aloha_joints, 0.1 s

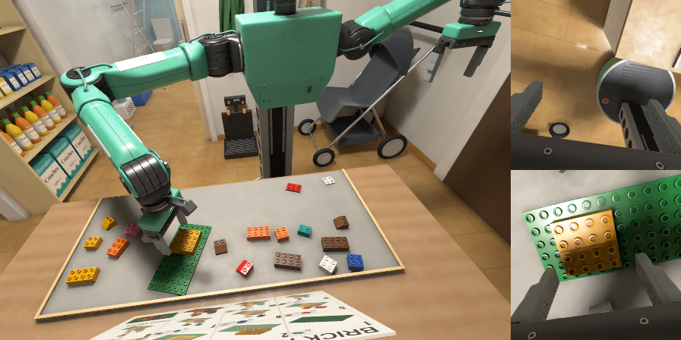R joints 90 67 -103 100 -92 76 -34, 561 -432 56, 1 1 -100, 92 -39 0, 82. L joints -7 116 25 126 -60 88 -137, 398 369 320, 0 0 -100, 0 -100 0, 110. Torso joints 616. Base. Camera 954 -251 567, -76 9 -65, 17 98 -7
[-0.125, 2.017, 0.438, 2.197, -1.043, 1.535, -2.398, 1.00, 1.567, 1.174, -1.798, 1.742, -1.613, 1.334, -0.598, 0.75, 0.616, 0.000, 0.000, 0.000]

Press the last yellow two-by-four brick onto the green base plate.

[-0.126, 2.017, 0.438, 2.197, -1.043, 1.534, -2.398, 1.00, 1.575, 1.212, -1.773, 1.655, -1.586, 1.359, -0.481, 0.77, 0.616, 0.000, 0.000, 0.000]
